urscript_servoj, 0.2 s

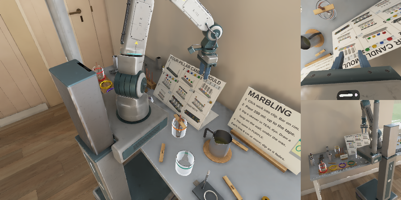R joints -27 21 -52 121 22 48 -7, 446 -120 287, 0 0 -100, 53 85 -1, 41. Torso joints 602. Base. Camera -290 -485 784, 52 55 -65, 71 -70 -2
servoj([-0.4733, 0.3715, -0.9092, 2.1084, 0.3878, 0.8380, -0.1144])
rq_move(161)
set_torso([0.602])
set_base([0.000, 0.000, 0.0000])

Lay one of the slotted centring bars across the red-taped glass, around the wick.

servoj([-0.3187, 0.4274, -0.9292, 2.0289, 0.4320, 0.8955, -0.1172])
set_base([0.000, 0.000, 0.0003])
